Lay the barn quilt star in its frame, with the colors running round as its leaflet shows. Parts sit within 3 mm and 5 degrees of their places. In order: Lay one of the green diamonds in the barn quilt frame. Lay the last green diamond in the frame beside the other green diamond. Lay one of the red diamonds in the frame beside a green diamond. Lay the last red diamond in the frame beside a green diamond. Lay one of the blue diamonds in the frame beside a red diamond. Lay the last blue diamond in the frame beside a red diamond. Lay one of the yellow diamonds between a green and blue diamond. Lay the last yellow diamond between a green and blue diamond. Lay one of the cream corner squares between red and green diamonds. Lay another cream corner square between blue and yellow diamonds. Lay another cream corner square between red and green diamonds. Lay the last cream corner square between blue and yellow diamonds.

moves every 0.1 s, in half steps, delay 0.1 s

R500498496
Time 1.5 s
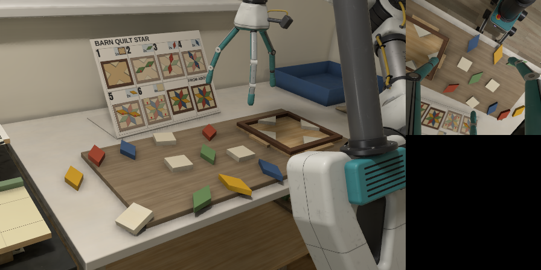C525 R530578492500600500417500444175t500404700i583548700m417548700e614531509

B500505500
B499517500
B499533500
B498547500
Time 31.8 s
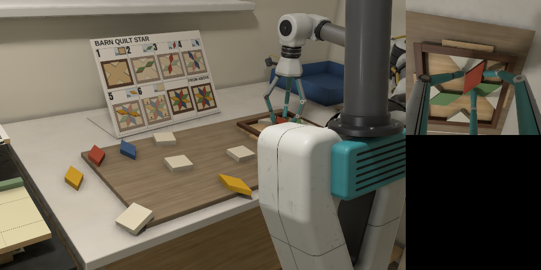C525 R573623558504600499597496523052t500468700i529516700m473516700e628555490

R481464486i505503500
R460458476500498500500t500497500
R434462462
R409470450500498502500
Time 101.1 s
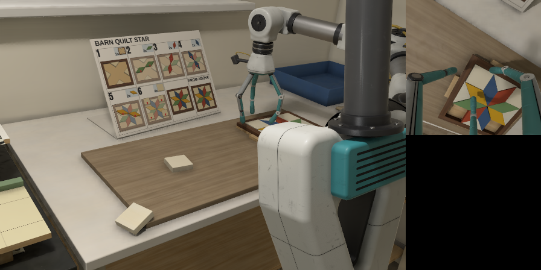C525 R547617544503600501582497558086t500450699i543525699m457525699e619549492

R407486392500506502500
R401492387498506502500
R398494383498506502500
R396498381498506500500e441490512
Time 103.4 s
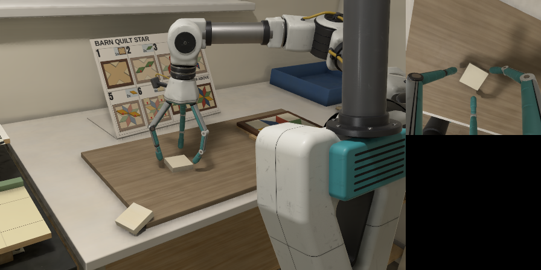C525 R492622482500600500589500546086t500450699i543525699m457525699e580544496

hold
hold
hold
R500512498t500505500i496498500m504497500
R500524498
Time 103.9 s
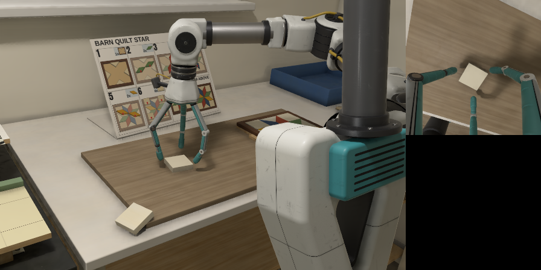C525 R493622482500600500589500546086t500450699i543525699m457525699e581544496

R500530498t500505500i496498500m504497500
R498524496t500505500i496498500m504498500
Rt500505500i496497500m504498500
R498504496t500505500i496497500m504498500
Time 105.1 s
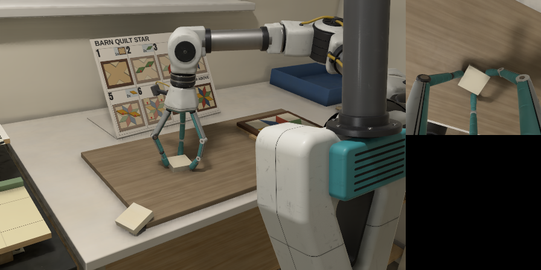C525 R493627482500600500589500546061t500468699i534520700m466520699e580546496

R502488498i495498500m505498500
R506472499
R521454506i495499499
R542446518498498500500
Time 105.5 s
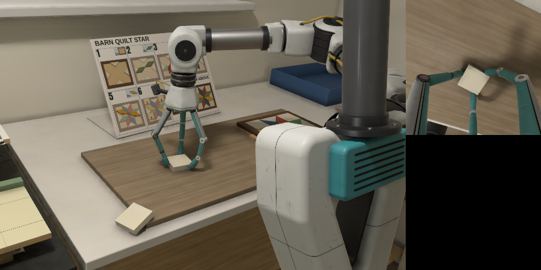C525 R493625482500600500589500546060t500467699i533518700m466519700e581546496

R569450532498496500500
R597462545496494500500
R618474553m505499499e620504495
R630486558496494500500
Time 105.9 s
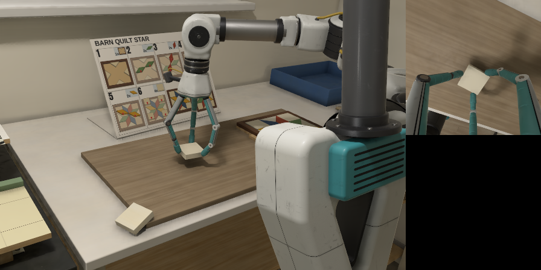C525 R502618487500600499588501548060t500467699i533518699m466519700e591544496

R636494559498494498500
R636498561498492498500
R638498561498492498500i495500499
R636496561498494500500e623522462
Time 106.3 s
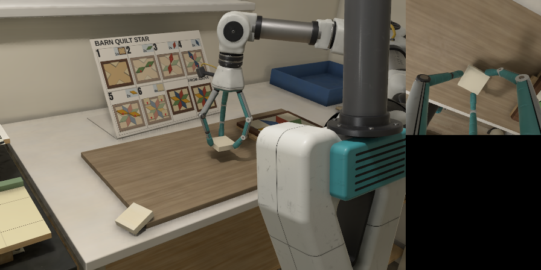C525 R523617497499600497586502551060t500467699i533518699m466519700e612546494

R638496561496494500500
R636496561496494500500i495499500
R636500559496494498500
R632502558498494498500
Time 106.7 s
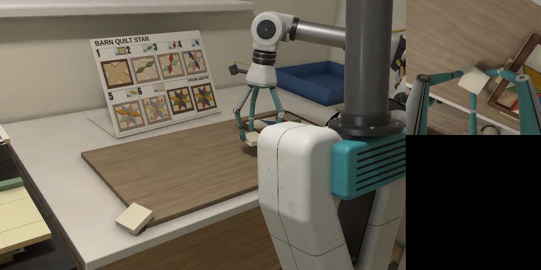C525 R545616507499600496584504554061t500467699i533519699m466519700e632550488

R620506553498494498500
R603508544498492500500
R578510535
R550512521500494500500
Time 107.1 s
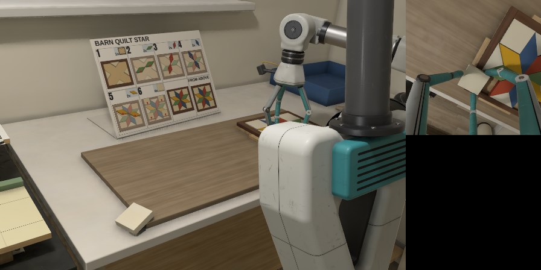C525 R565618517499600494582505557061t500467699i533519700m466519700e645554481

R527508511
R512506503500498498500
hold
hold
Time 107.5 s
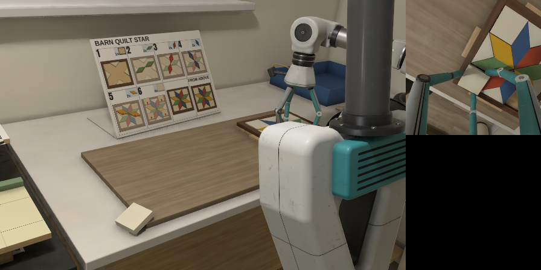C525 R571619520499600493581505559061t500467699i533519700m466519700e648556478

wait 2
R498496498502498500500
R498498498
R498502498
R498506498502498500500
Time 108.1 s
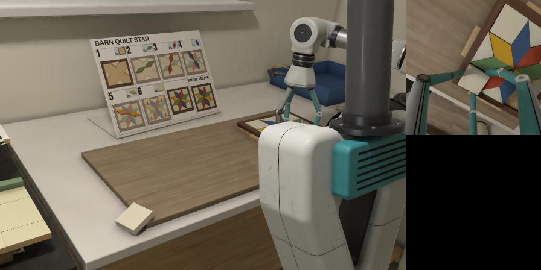C525 R572620520499600493580504559061t500467699i533519700m466519700e648556478

R500506500
R500504500
R500500502
R500498500502500500500
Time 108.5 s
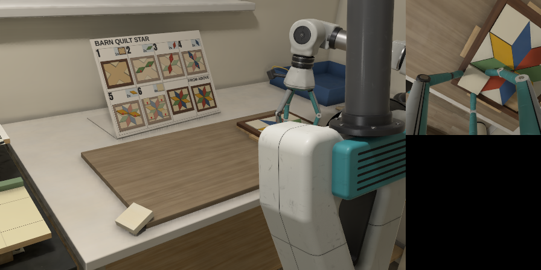C525 R571621520500600494580504560061t500467699i533519700m466519700e648556478

R497500494510500497500
R497504490520500496500
R497504488
R497500492512500499500
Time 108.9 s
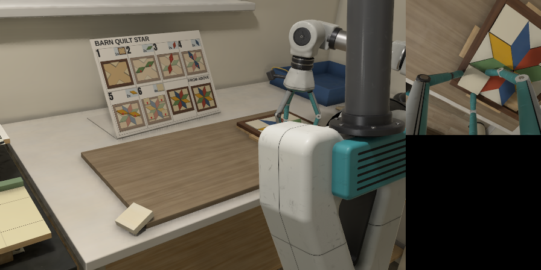C525 R571622520501600498580501560061t500467699i533519700m466519700e649556478

hold
R500498498i495498499m506499499
hold
hold
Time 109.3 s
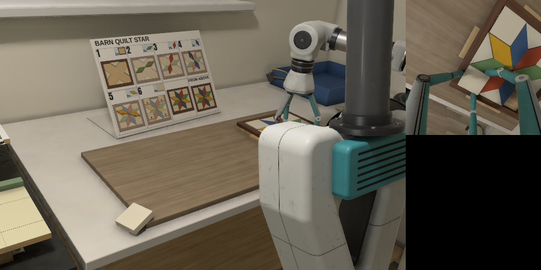C525 R571622520501600503580497560060t500467699i533519700m466519700e650557477

Ri497499500m503500500
R500500496t500501500i500501500m499500500
Rt500499500i501501500
Rt500498500i501501500m499501500
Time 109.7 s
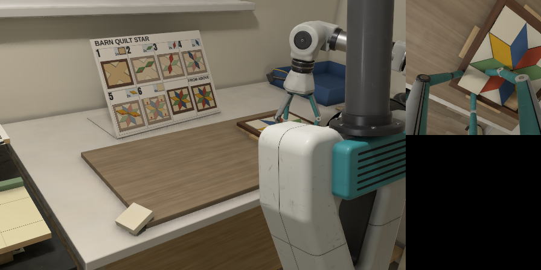C525 R571622520501600503580497560061t500467699i534519700m466520700e650557477

Rt500497500i502501500m498501500
R500494498t500496500i503502500m497502500
R495484494502502500500t500489500i507504500m493504500
R491470489502504500500t500487500i508505500m491505500
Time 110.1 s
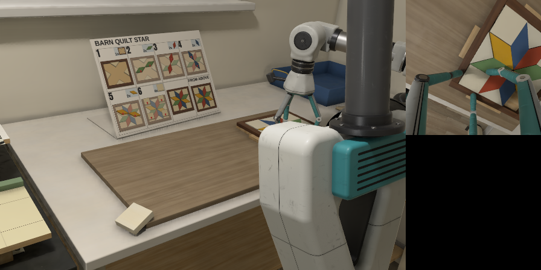C525 R571623520501600503580497560067t500464699i536521700m464521700e650557477

R473460474502512498500i505503500m495503500e483482512
R458458456502520496500m499501500e472476519
R434466436504528496500e460472526
R416476418506532495500
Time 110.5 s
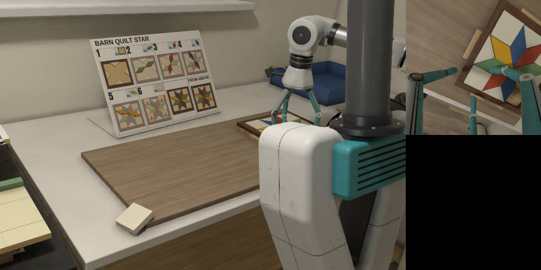C525 R568618517502600504583496556086t500451699i543525700m456525700e648555478

R404486405506534495500
R398492397506534495500
R396496395506534495500e406466545
R394496396506534495500
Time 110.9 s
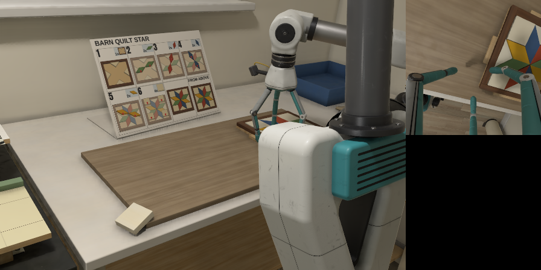C525 R555615504506600507591492540086t500451699i543525700m457525700e638550484

R394498396508536495500
R396498395508536495500
R395500393508536497500
R395498393508534497500e360466523
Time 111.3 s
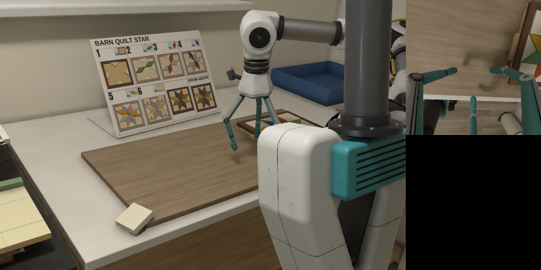C525 R538615488510599509597488521086t500451699i543525700m457525700e619544492

R395498393508534499500e355468514
R394498396508534497500e348466505
R394498396508534499500e347472495
R394498396508534497500e342474483
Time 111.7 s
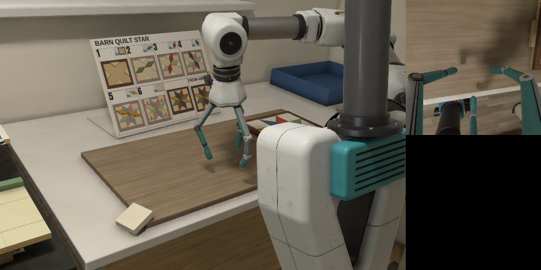C525 R522615471514598512599486502086t500451699i543525700m457525700e594538494

R396498395510534499500
R395498393510534499500
R395500393510534499500
R396500395510534499500
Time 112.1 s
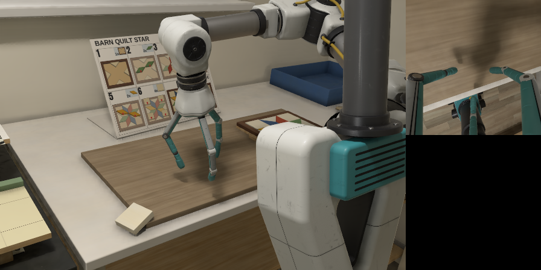C525 R505615455518597514597485483086t500451699i543525700m457525700e568533490

R396498395512534499500
R396500395512534501500e362490421
R398504395512534501500e371490414
R402514401512534501500
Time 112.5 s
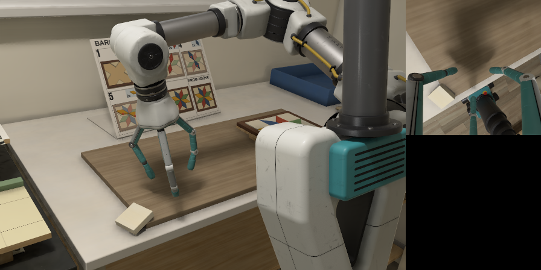C525 R489615439522596516592485463086t500451699i543525700m457525700e543531479

R413526414512534501500
R429536428512532501500
R451538450510526501500
R471536469508520501500
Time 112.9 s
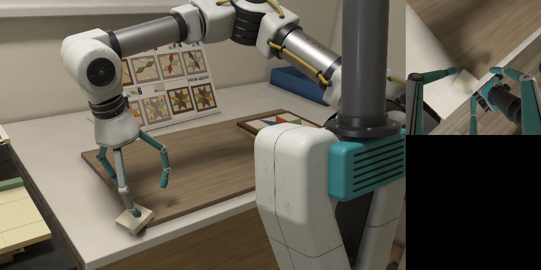C525 R475618424525595518583488446086t500451699i543525700m457525700e525532465

R487526485
hold
hold
hold
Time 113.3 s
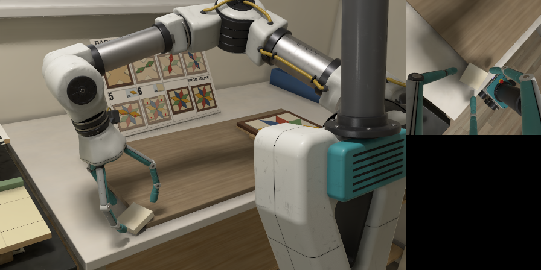C525 R471623421527594519578490439086t500451699i543525700m457525700e520534461

hold
R508510501502500502500t500503500i498499500m502499500
R512520503t500505500i496497500m504498500
R515526505502500504500t500505500m504498500
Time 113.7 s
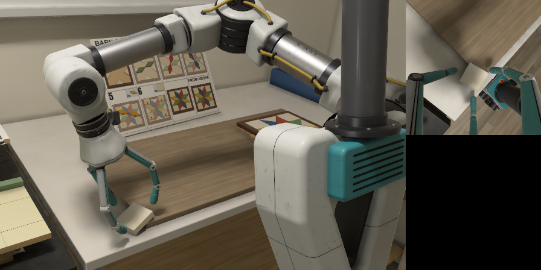C525 R471624421526595520578491438083t500453699i542524700m458524700e520535461

R510520503t500505500i496497500m504497500
R506512501t500505500i495498500m504497500
Rt500505500i495498500m504497500
Rt500505500i495498500m505498500
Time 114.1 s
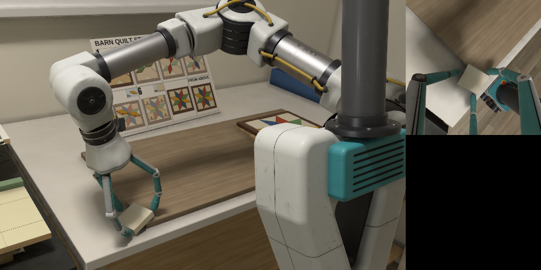C525 R473627422525595520578493438072t500459699i537521700m462521700e521536462

Rt500505500i495497500m505498500
Rt500505500i495497500m505498500
Rt500505500i500500499m500500499
Rt500502500i497498499m503499499
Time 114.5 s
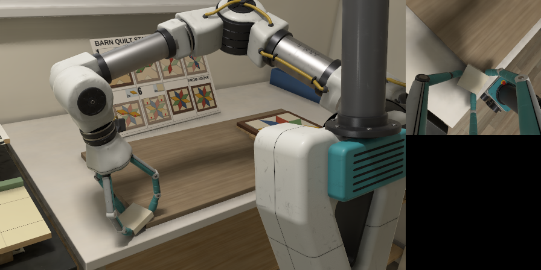C525 R473628422525595520578493438062t500465700i533519700m466519700e521536463

Rt500502499i494497499m505497499
Rm506497499
Ri495498499
R502488500i495499499m505499500
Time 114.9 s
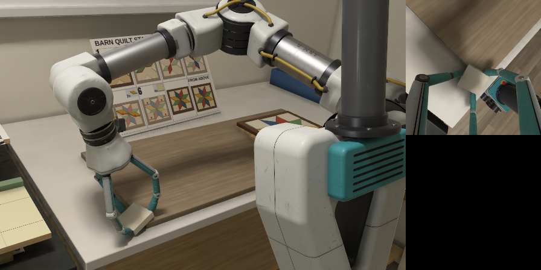C525 R473628422525595520578493438060t500466699i533518700m466519699e521536463

R506468503500502500500
R517450514502508502500
R535440531503518506500
R559446553505528508500
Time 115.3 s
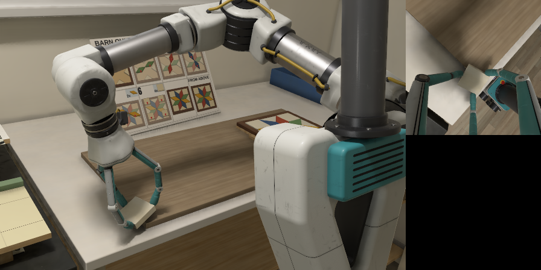C525 R474623423525595520577493437061t500466699i532518699m466519700e522534463

R581458573505536510500t500501500
R599472587505540510500m506500499
R608484596505542510500
R612492600505542510500
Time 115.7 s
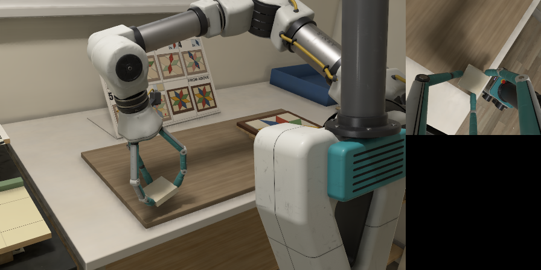C525 R486617435523596518564499423061t500466699i533518699m466519700e536528473

R614496602505542510500m505499499e651488568
R614498602505542510500i495499499
R614498602505542510500
R614498602505542508500
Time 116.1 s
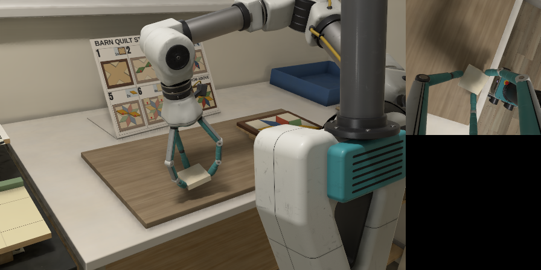C525 R504617452520597515544505410061t500467699i533519699m466520699e560526485

R614496602505544508500
R614498600505544508500
R612498602505544508500e668526510
R614498600503542508500e664528496
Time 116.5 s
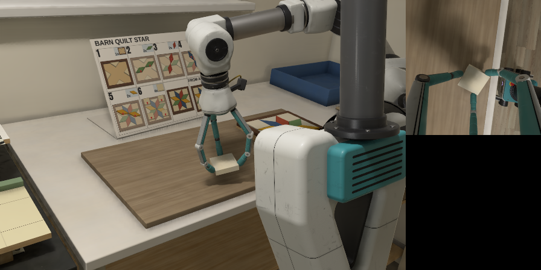C525 R522617468518598512521508403061t500467699i533519699m466520699e587528491

R612496602503542508500e663530486
R614498600503542508500
R614498602505544506500
R614498602505544506500
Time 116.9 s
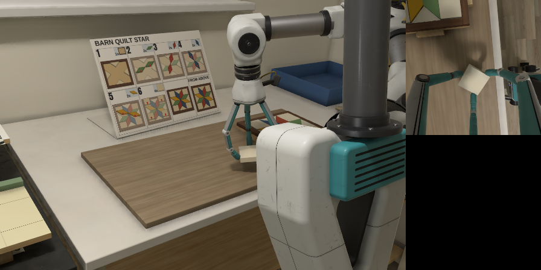C525 R540617485516598509497510400061t500467699i533519699m466520699e613532490

R614498602505544506500
R614498602503542506500e614548457
R614498600503542506500e598546456
R612496602503542506500e584542458
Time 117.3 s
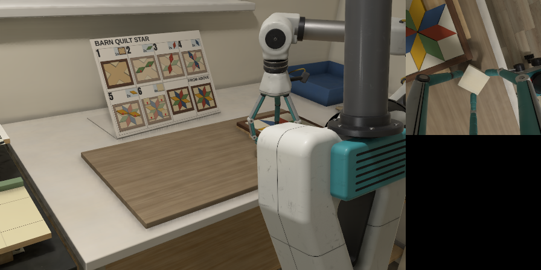C525 R558617502514599507473510404061t500467699i533519699m466520699e634540484

R612496602502544504500e575542461
R612496602502544504500e563538464
R614498602502544504500e551534469
R614498600502544504500e540530474
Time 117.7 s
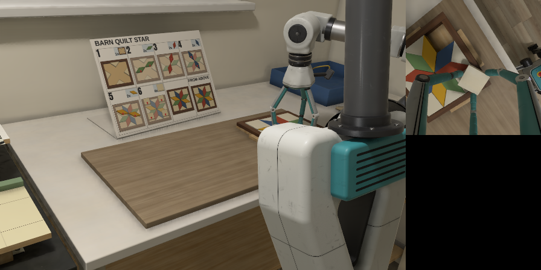C525 R576617519512599504451509413061t500467699i533519699m466520699e647547478

R610502598502544504500e528524481
R601504589500544504500e519518488
R586508576500544504500e509512493
R566510556500538502500
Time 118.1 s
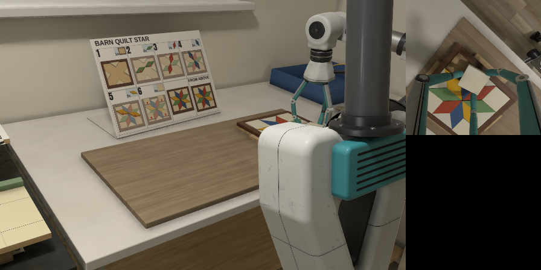C525 R593617534510600501431507428061t500467699i533519699m466520699e653551474

R541510534502530502500
R522508518502520500500
hold
hold
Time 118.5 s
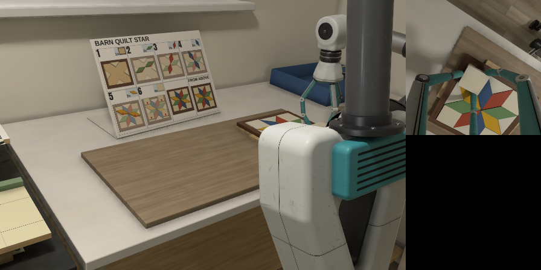C525 R600619541508600499420506440061t500467699i533519699m466520699e653552474

hold
hold
R500502496502500502500
R500508496
R500508496
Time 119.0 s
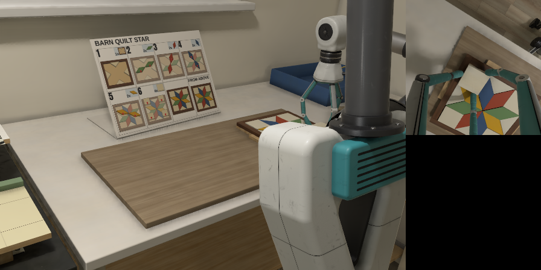C525 R600620541509600500419507441061t500467699i533519699m466520699e653552474

R498504498
R496500498
R496498498502500502500
R502500496503500512500
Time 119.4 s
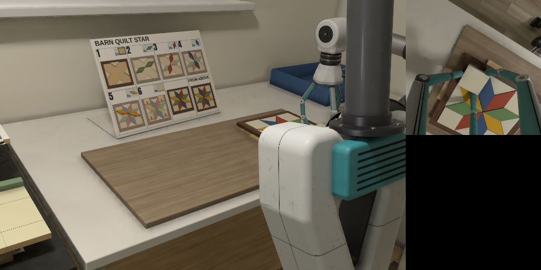C525 R600621541508600500419506441061t500467699i533519699m466520699e654553473

R508504495504500522500
R510504495504500522500
hold
hold
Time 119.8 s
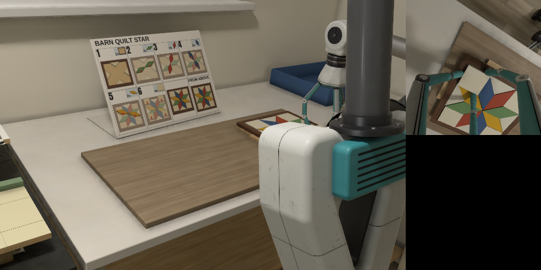C525 R600622541498600502419500441061t500467699i533519699m466520699e658556470

hold
hold
hold
Ri497500500m502499500
R500498498t500501500i500500501m500500501
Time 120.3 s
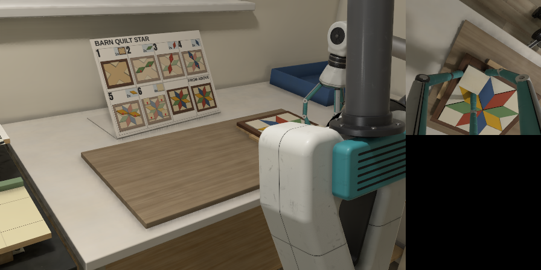C525 R600622541497600502419499441061t500467699i533519699m466520699e659557469

Rt500499500i501500500m499501500
Rt500498500i501501500m499501500
Rt500497500i502501499m498501499
R498494496t500496500i503502500m498501500
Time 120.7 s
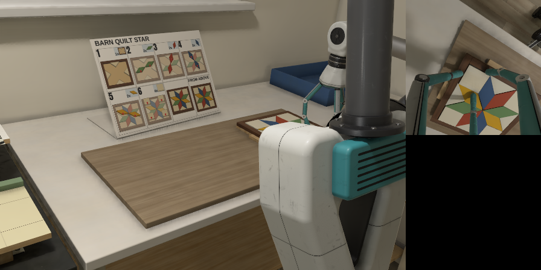C525 R600623541497600502419499441064t500465699i534519700m465520700e659557469

R498478496t500489500i507504500m493504500
R496454496t500485500i511507500m489506500
R480428500t500486501i510506500m490506500
R458408504i505503500m496503500
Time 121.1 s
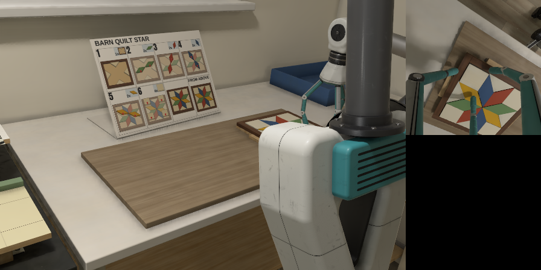C525 R600619541497600502419499441088t500451699i544525700m455526700e658556469

R434400508t500497500
R419402510e438440542
R421416510
R432436506
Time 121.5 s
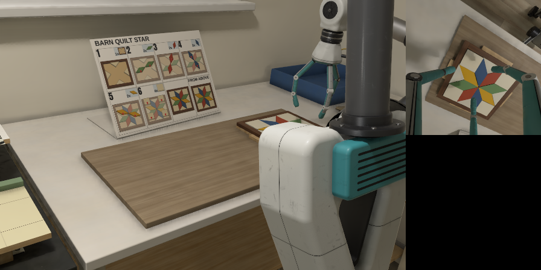C525 R590604543497600502419499441095t500446699i547527700m453528700e652550474

R456460502
R478478500
hold
hold
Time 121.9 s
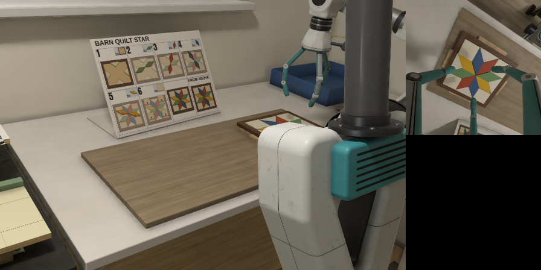C525 R583598544497600502419499441095t500446699i547527700m453528700e646544478

hold
hold
hold
hold
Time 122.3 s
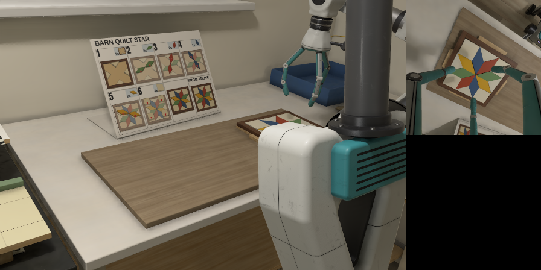C525 R583598544497600502419499441095t500446699i547527700m453528700e646544478

hold
hold
hold
